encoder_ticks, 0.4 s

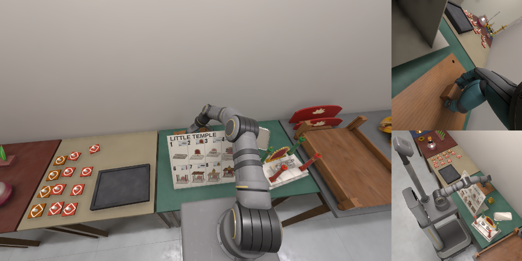R joints 11 72 22 60 14 49 -110, 577 98 31, 11 -10 -99, -7 99 -11, 29, tips 13 17 104, 18 59 105, 3 59 105. Torso joints 582. Base. Camera 16 150 789, 62 -7 -78, -12 -99 0
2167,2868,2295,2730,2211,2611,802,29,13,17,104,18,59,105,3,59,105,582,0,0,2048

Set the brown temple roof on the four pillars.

2170,2839,2298,2751,2211,2615,810,15,14,34,100,18,49,102,4,55,103,583,0,0,2048
